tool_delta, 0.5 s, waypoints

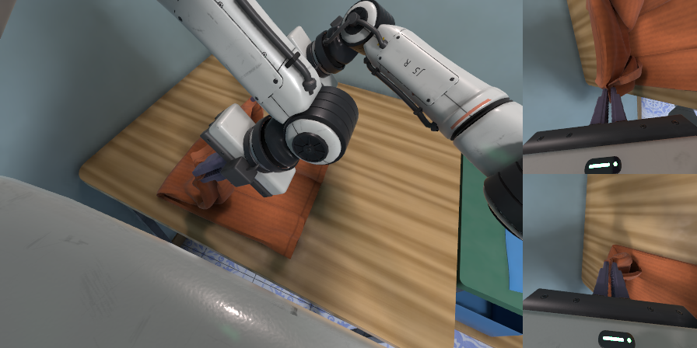R -5 358 467, -63 72 30, 65 70 -31, 7. L -103 358 260, -63 72 30, 65 70 -31, 7. Base. Head 24 54. Camera 1316, 0 81 58, 100 0 0

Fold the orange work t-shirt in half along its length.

R500541501503500500500 L499541501503500500499 B500500500
